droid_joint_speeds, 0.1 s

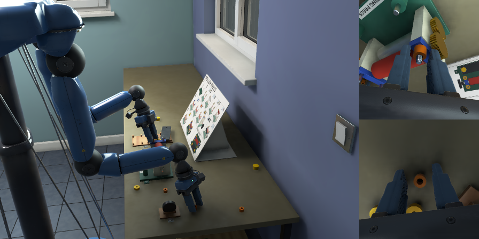R joints 13 -3 97 -15 -81 -129, 439 -360 18, 15 -30 -94, -90 -44 0, 37. L joints -16 0 112 15 -98 -43, 445 50 123, 16 -31 -94, 90 44 0, 26. Torso joints 726. Base. Camera -76 -1279 868, 41 81 -42, 89 -46 -3

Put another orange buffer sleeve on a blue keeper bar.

[0.00, -0.01, 0.01, 0.00, 0.00, 0.00, 0.87, 0.00, -0.01, 0.01, 0.00, 0.00, 0.00, 0.73, 0.000, 0.000, 0.000, 0.00]
